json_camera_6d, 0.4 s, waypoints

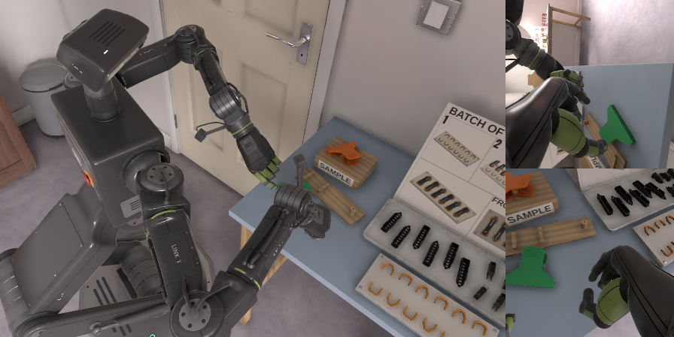R 127 129 1021, -29 28 91, 95 20 24, 3, tips 17 34 107, 18 61 108, 6 43 74, -10 40 66, -21 39 59. L 45 15 1059, 52 47 71, -22 -73 64, 43, tips 15 -7 124, 15 -87 125, 7 -43 74, -10 -40 66, -21 -38 59. Base. Camera 892, 5 -68 -73
{"right": {"position": [0.127, 0.129, 1.021], "rotation": [0.114, -0.939, 0.326, 0.950, 0.198, 0.239], "gripper": 0.003, "thumb": [0.017, 0.034, 0.107], "index": [0.018, 0.061, 0.108], "middle": [0.006, 0.043, 0.074], "ring": [-0.010, 0.040, 0.066], "little": [-0.021, 0.039, 0.059]}, "left": {"position": [0.045, 0.015, 1.059], "rotation": [-0.824, 0.493, 0.279, -0.221, -0.733, 0.644], "gripper": 0.043, "thumb": [0.015, -0.007, 0.124], "index": [0.015, -0.087, 0.125], "middle": [0.007, -0.043, 0.074], "ring": [-0.010, -0.040, 0.066], "little": [-0.021, -0.038, 0.059]}, "base": [0.000, 0.000, 0.000]}

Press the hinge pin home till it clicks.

{"done": true}
